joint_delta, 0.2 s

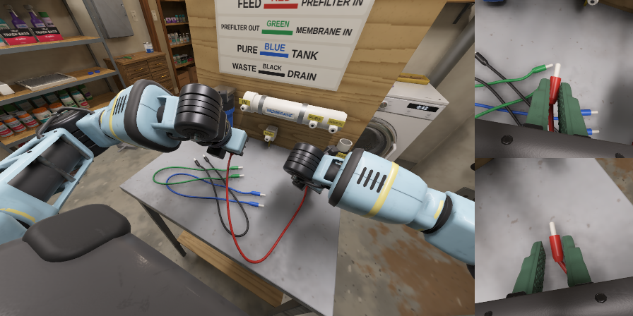R joints 113 8 -93 84 -132 91 100, 612 -23 20, 53 -22 -82, -38 -93 0, 22. L joints 110 50 -68 130 -121 98 75, 509 209 149, 58 2 -81, 4 -100 0, 11. Torso joints 358. Base. Head 27 43. Camera 205 38 444, 65 33 -68, 46 -89 0

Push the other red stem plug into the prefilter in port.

R495500497498495495502500 L500501500500500499499489
